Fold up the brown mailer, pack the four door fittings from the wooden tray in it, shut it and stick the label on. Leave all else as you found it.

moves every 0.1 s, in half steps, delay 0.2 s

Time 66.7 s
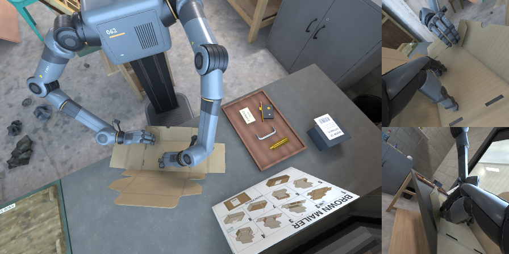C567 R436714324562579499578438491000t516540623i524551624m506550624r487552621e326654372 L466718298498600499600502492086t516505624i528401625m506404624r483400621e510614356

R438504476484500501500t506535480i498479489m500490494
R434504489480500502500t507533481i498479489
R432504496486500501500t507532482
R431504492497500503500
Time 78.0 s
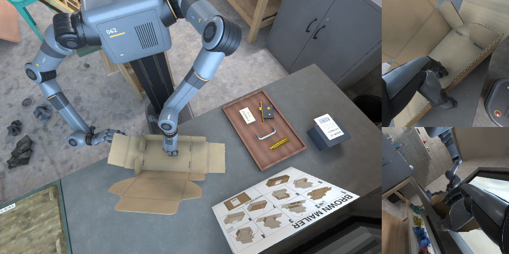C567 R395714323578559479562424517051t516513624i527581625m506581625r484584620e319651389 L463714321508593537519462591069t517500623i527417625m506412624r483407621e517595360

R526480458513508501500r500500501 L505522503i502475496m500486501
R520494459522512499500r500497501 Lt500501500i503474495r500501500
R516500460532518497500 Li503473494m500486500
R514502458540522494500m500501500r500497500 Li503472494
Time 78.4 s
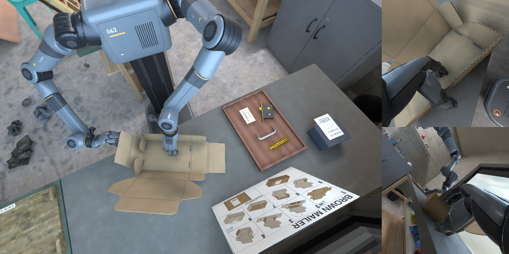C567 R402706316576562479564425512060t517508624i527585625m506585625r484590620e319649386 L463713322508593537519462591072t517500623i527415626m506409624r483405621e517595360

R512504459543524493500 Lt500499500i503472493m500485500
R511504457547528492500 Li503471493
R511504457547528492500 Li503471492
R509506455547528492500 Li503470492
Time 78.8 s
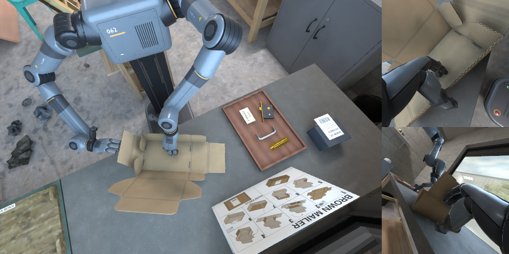C567 R405706309576563485560423481061t517508624i527585625m506585625r484586621e320651384 L463713322508593537519462591075t517501623i527412625m506408624r483406621e518595360

R507506456547526492500 Li503470491m500486500
R507506454547526492500
R506508450545526492500i500502500
R507510447543526493500i500503499 Li502483494m500492501
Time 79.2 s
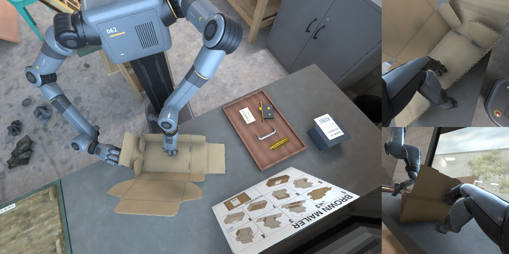C567 R406706301578561492547433442060t517508624i527584625m506586625r484586621e321652383 L463713322507593536519463591081t517500623i528402624m506403624r483406621e518594360

R504514444544526495500 Li501487495
R504518442546524494500 Li501490497m500494501
R504518444545524492500 Li501492498m500494501
R506516450543526493500 Li501494499m500494501
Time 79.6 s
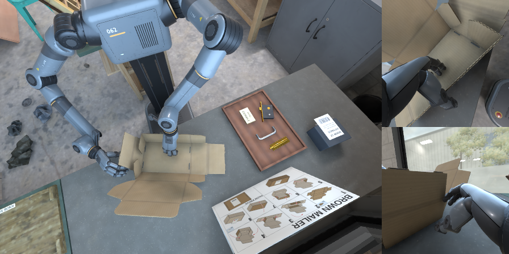C567 R407707291581558496528455415061t517508624i527585624m506586625r484586621e323653380 L463713322507593535520464591085t517500623i529395622m506402624r483406621e518595360

R507514458544526495500i500499501 Li500496499m500495501
R513512467542520495500 Lt500496501i500498500m500495500r500502500
R523510473533500499500t500501500 Lt500490501i499507502m500500499
R534508478523478501500i500499500 Lt500484501i499511503m500502500
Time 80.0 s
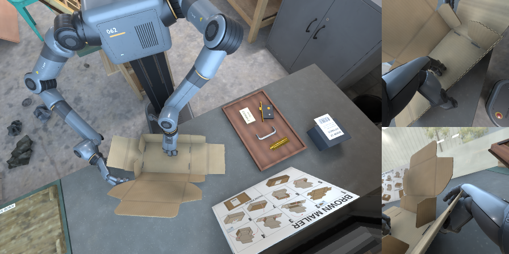C567 R408710282585553500508486401062t517507624i527587624m506586625r484586621e324652373 L463713321507593535520464591084t517500623i529397624m506403625r483406621e518595360

R546506478517462505500e539428383 Lt501480500i499515503m500505500
R553504481513458505500e556452398 Lt501486500i499512502
R537500490507472505500e540474438 Lt500494499i499511500m500505499r500503500
R516500499t501503500 L510528518i499510499m500505499r501507500
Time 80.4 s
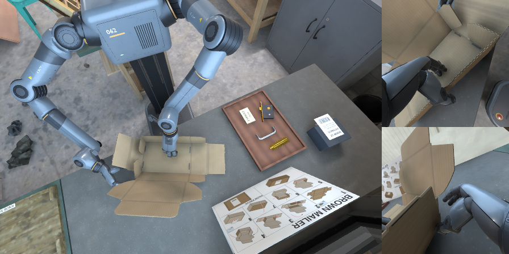C567 R416710278584551520520505402062t516507624i527585625m506586625r484586621e329640354 L462713320507594535520465591067t517487624i528402625m506405625r483408621e518595360

Rt502504500 L510528520t500502500r501507500
R506502499t502504500 Lt500502500m500503500r501506500
Rt502504500 Lt500502500i499510501m500502500r500505500
Lt500502500
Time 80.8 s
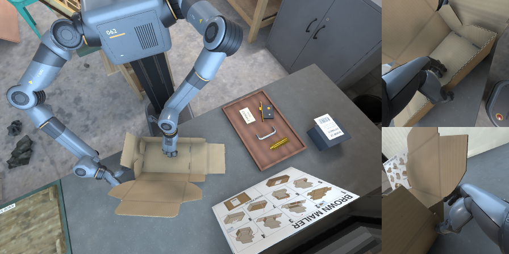C567 R420710277580552531532508406063t516506624i527585625m506586625r484586621e334637346 L462713320506593535520465591058t517482623i528404624m506412624r484413621e518595360

Rt502505500
Lt500502500
R504500499 Li499509501
R506498507500498500500t502505500
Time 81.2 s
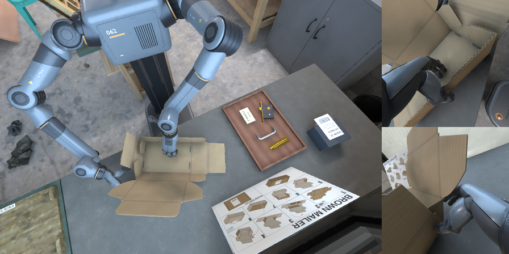C567 R420710277580552531532508406062t516506623i527585625m506586625r484586621e334637346 L462713320507593535520464591059t517484624i528404623m506413624r484418621e518595360

R504496518500496502500 Lt500501500
R507494531500494502500
R509492541500490500500t502501500
R511492541500488500500t502499500 L508524517
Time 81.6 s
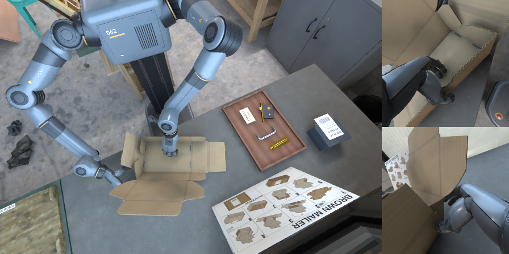C567 R421710279579552533534508406058t517511623i527585625m506586625r484586621e333636346 L462713320507593535520464591060t517486624i528406623m506413624r484418621e518595360

R513494534502490502500
R518494525508506500500t502497501
R521496514516522497500
R514498507512520498500t501497501
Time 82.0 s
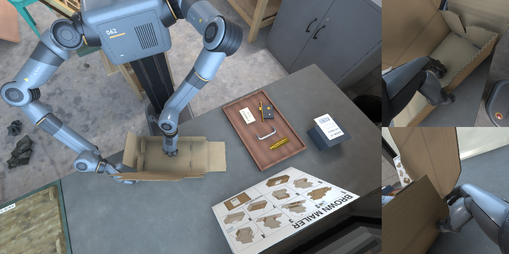C567 R422708287576553538540509409058t517512623i527586625m506586625r484586621e330633348 L463714320507593535519464591061t517488623i528407623m506413624r484418621e518595360

hold
R508502500502502500500t502499500i500498500
hold
Rt502502500i500498500m500499500r500496500
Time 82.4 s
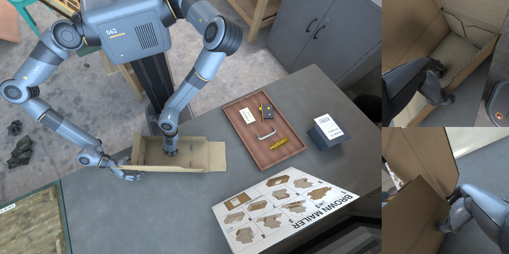C567 R424707289580549533530515406061t516508624i527586625m506586625r484586621e328634351 L463714320507593535519464591062t517488623i528407623m506413624r484418621e518595360

R508502507t502508500i500496500m500497500r501494500
R506502511t502512500i500494500m500496500
R508502510t502508500i500495500m500498500
Ri500494500m500497500r500497500
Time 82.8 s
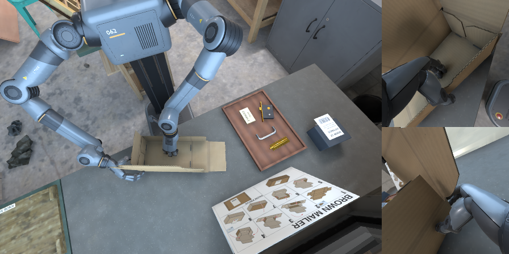C567 R424707289581549533530515406060t515509624i527585625m506585625r484583621e328634351 L463714320507593535519464591062t517489623i528408623m506413624r484418621e518595360

Rt502503500r500499500
Rt502502500i500496500
Rt502501500i500497500
Rt502500500i500498500m500499500
